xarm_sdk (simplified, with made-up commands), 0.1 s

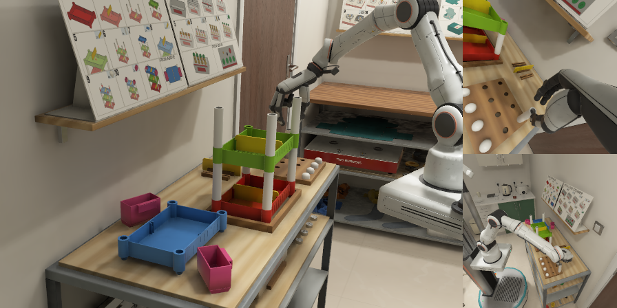R 694 -44 173, 1 4 -100, 60 80 4, 35, tips 21 38 176, 33 95 178, 9 94 178, -14 57 93, -31 55 84. Base. Camera -497 1471 667, 66 -68 -31, -71 -71 3
arm.set_servo_cartesian([694.2, -44.2, 173.5, 177.7, -1.0, 142.9])
arm.set_gripper_position(220)
arm.move_thumb(21.3, 37.9, 176.3)
arm.move_index(33.4, 94.7, 178.0)
arm.move_middle(8.6, 94.4, 177.9)
arm.move_ring(-13.8, 57.1, 93.5)
arm.move_little(-30.7, 55.4, 84.3)
base.move(0.0, 0.0, 0.0)

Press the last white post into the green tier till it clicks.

arm.set_servo_cartesian([694.5, -44.8, 166.6, 177.6, -0.3, 142.8])
arm.set_gripper_position(223)
arm.move_thumb(21.1, 37.4, 176.3)
arm.move_index(33.4, 94.8, 178.0)
arm.move_middle(8.6, 95.3, 178.0)
arm.move_ring(-13.9, 57.0, 93.4)
arm.move_little(-30.4, 55.3, 84.3)
base.move(-0.1, -0.2, 0.0)
